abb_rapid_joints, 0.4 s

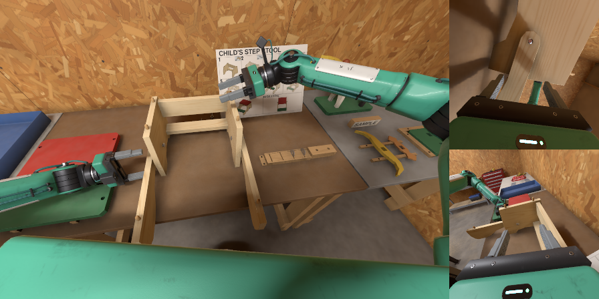R joints 94 34 -95 92 -22 43 109, 603 43 248, -14 93 -33, 99 13 -3, 66. L joints 83 91 -121 121 14 42 -37, 420 293 89, 36 -93 -5, 16 1 99, 87. Torso joints 602. Base. Camera 131 9 537, 63 4 -77, 6 -100 0
T_ROB_R: MoveAbsJ [94.4,33.9,-95.0,91.9,-22.4,43.0,109.3], vmax, fine, tool0;
T_ROB_R: g_MoveTo 65.9;
T_ROB_L: MoveAbsJ [83.5,91.4,-120.6,120.9,14.4,42.3,-37.3], vmax, fine, tool0;
T_ROB_L: g_MoveTo 86.7;
Set_torso [601.6];
Set_base [0.0,0.0,0.0];

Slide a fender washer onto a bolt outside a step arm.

T_ROB_R: MoveAbsJ [84.3,46.1,-87.8,92.9,-18.8,56.6,93.6], vmax, fine, tool0;
T_ROB_R: g_MoveTo 54.9;
T_ROB_L: MoveAbsJ [84.4,97.0,-116.4,121.8,8.0,45.2,-27.9], vmax, fine, tool0;
